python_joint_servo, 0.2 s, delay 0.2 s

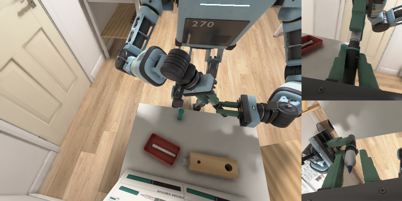R joints 77 22 -42 109 -103 87 80, 474 -7 148, 1 67 -74, -25 -72 -65, 29. L joints 53 31 -35 99 -61 56 -75, 475 37 109, -1 -100 -3, -100 1 0, 22. Torso joints 398. Base. Camera 788 -142 614, -51 -15 -85, -18 98 -6
right.servo_j([1.338, 0.392, -0.736, 1.903, -1.801, 1.512, 1.399])
right.gripper.move(0.029)
left.servo_j([0.931, 0.533, -0.616, 1.721, -1.060, 0.982, -1.301])
left.gripper.move(0.022)
torso.move(0.398)
base.move(0.000, 0.000, 0.000)

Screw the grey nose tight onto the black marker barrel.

right.servo_j([1.384, 0.430, -0.799, 1.898, -1.761, 1.457, 0.535])
left.gripper.move(0.000)
